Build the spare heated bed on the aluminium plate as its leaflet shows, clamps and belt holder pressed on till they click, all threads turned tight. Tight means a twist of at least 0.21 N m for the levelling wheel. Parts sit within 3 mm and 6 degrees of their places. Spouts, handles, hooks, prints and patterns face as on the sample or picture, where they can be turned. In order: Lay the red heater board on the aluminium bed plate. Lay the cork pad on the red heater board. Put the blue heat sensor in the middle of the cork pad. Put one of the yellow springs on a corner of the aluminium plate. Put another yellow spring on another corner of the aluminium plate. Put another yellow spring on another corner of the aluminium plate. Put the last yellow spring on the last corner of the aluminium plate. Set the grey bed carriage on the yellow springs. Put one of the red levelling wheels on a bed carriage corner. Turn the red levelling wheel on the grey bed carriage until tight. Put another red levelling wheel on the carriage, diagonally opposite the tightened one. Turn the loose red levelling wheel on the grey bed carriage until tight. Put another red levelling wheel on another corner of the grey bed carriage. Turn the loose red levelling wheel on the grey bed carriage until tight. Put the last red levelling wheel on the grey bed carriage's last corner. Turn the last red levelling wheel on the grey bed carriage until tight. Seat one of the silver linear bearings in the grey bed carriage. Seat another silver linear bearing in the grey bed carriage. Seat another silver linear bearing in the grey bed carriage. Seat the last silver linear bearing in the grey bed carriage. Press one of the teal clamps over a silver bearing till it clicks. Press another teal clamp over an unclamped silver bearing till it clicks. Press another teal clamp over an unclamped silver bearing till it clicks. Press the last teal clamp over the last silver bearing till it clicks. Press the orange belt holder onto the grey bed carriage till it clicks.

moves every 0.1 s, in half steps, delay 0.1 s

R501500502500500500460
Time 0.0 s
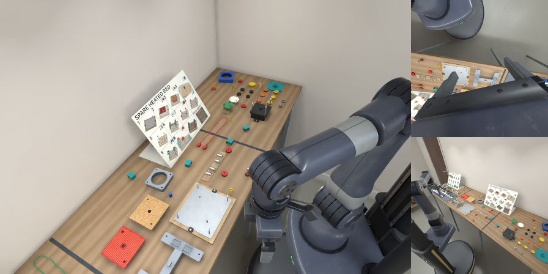C544 R525653317501600500497500400110e599590356

R494504502499504498460
R483510506499510498460
R463522510500520494460
R444534515499534490463
R425544517496544489500
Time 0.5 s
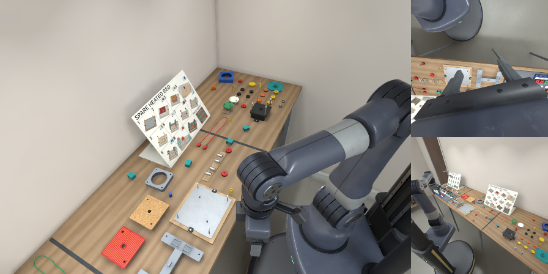C544 R520657318504600500486500401078e595590354

R418548519495548487500
R416550520495548487500
R415550518494548487500
R417548518492548488500
R415550518490550491500
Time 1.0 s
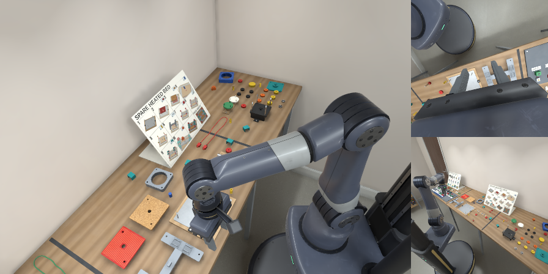C544 R497670323515598490444501417054e571592347

R415548518489548493500
R413550517489548491500
R413550517489550491500
R415548516487550494500
R415546516486548496500
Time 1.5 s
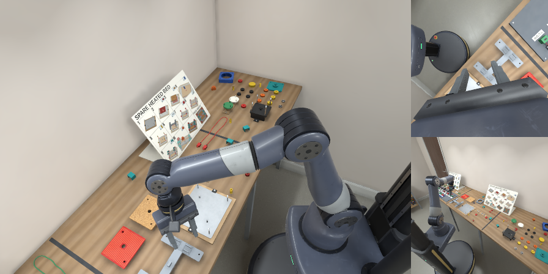C544 R473684327516595473412501452054e546601348

R412548515486548496500
R412548515487548498500
R411546518485550501500
R409546518485550501500
R409546518485550501500
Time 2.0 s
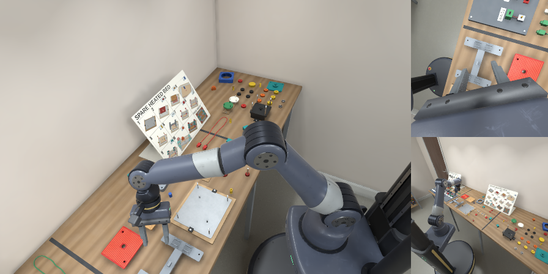C544 R449697332502590456400501497054e528614354

R408548516484550503500
R411548518485548507500
R421550516487542506500
R433550514489536506500
R452544508493526504500
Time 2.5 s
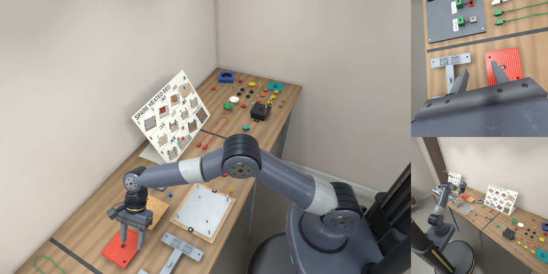C544 R425712337479583449408501539054e516628359

R473534503498514505500
R490522501
R498508501501502502500
hold
hold
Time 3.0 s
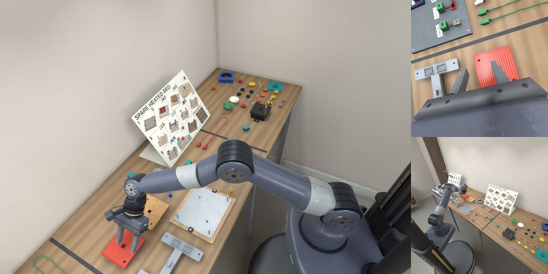C544 R419719338472582450412500548054e512635360

hold
hold
hold
R504496501
hold
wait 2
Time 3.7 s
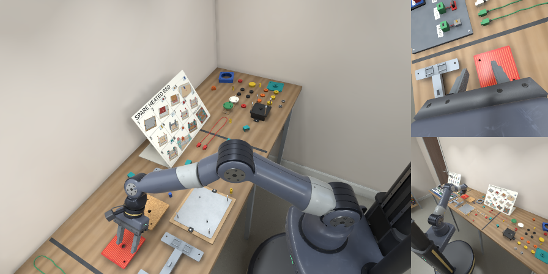C544 R420718338472582450412500548054e512634360

R501514502
R499530504
R496544506
R496546506
R498536505
R499518503
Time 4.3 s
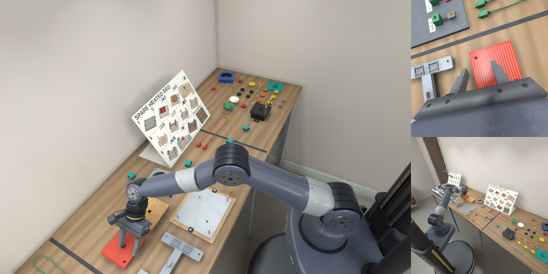C544 R419727339472582450412500548054e510639360

R501510502
R503508501
R503504501
hold
R502500499500500500497
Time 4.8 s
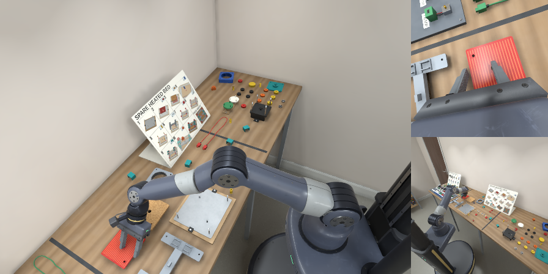C544 R418731339472582450412500548054e508641361

hold
R502498499500500500497
hold
R502500499500500500497
hold
R503500501499500498497
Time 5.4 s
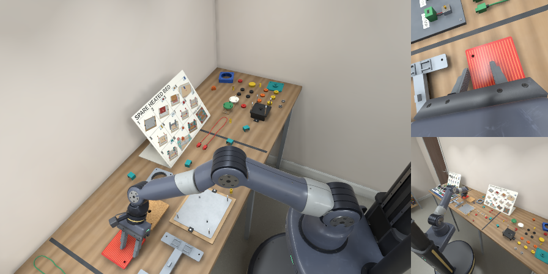C544 R418731339472582450412500548048e509641360

hold
R503500501500500500497
hold
hold
R502484499
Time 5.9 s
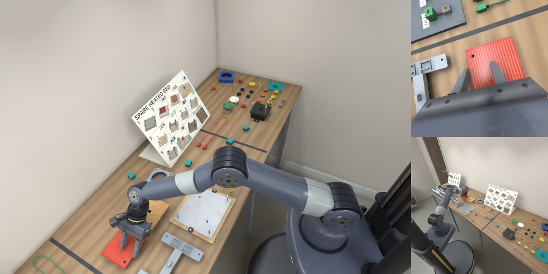C544 R418731339472582450412499548048e509641361

R504466501
R515442507
R531428517
R556438529
R577458541
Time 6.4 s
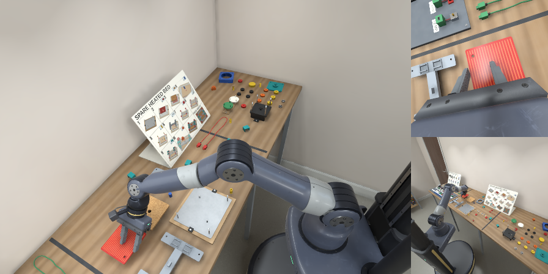C544 R422720341472582450412500548048e513633361

R589478546
R593490549
R595498548
R595500548
R592500547
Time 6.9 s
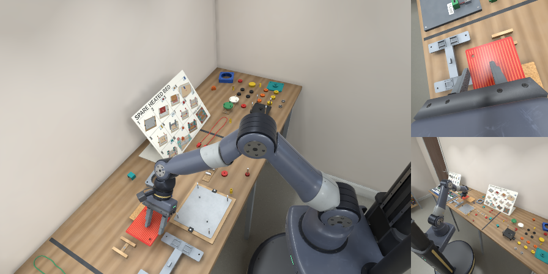C544 R445714353472582450413500549048e528616366

R593498549
R593498549
R595500548
R594502546
R592504547
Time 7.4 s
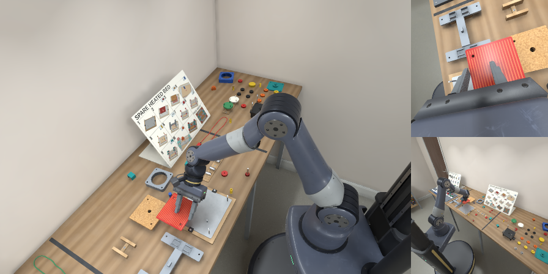C544 R470714365472582450413500549048e542606372

R584506543
R572510537
R546516524
R523516513
R508510506
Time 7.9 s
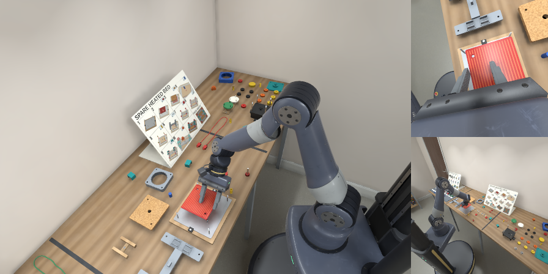C544 R490717375472582450413500549048e551602377

hold
R500500500
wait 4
R500500500
hold
hold
hold
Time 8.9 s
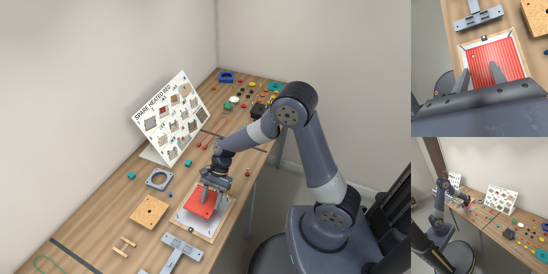C544 R491718376472582450412500548048e550603378

R500506494
R499514490
R499522492
R501528496
R500526500
R500522500
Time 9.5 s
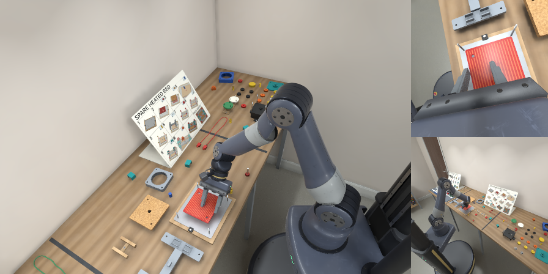C544 R491723374472582450412500548048e547605379

R501516502
R502510499
R502508499
R502510499
R500510500
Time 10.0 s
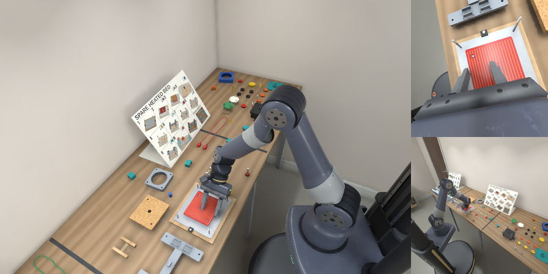C544 R491728374472582450412500548048e544607381

R500510500
R500510500
R502508499
hold
hold
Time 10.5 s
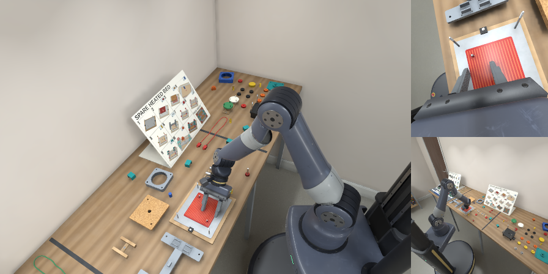C544 R491730374472582449412500548048e543609382

R502504499501500502505
hold
hold
R504504499
R504496499
R506482498
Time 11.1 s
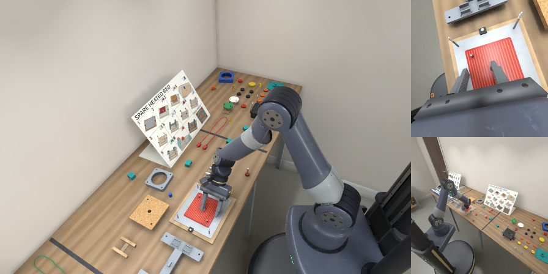C544 R490730375471581449413499549053e543609382

R502458499
R500440500
R483438499
R455450498
R429468497
